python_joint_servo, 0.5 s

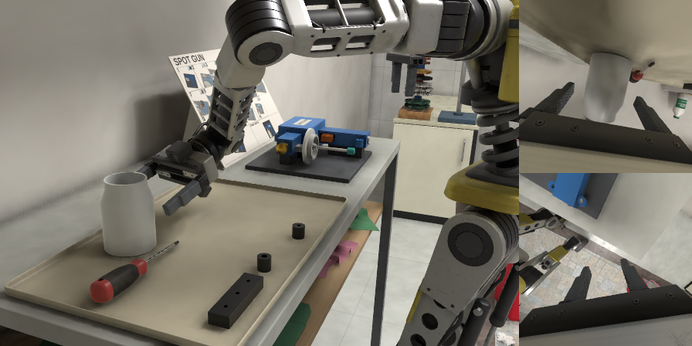R joints 91 65 -87 131 93 -93 4, 329 -229 172, 0 0 -100, 88 -48 0, 54. L joints 93 64 -137 97 37 -101 -34, 359 579 78, -7 94 -34, -100 -8 0, 108. Torso joints 466. Base. Camera -328 1050 391, 64 -70 -31, -74 -68 1
right.servo_j([1.590, 1.138, -1.510, 2.286, 1.628, -1.621, 0.076])
right.gripper.move(0.054)
left.servo_j([1.622, 1.114, -2.397, 1.692, 0.644, -1.756, -0.597])
left.gripper.move(0.108)
torso.move(0.466)
base.move(0.000, 0.000, 0.000)

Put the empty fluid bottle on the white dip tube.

right.servo_j([1.622, 1.139, -1.552, 2.285, 1.630, -1.604, 0.074])
left.servo_j([1.467, 1.181, -2.237, 1.582, 0.545, -1.677, -0.681])
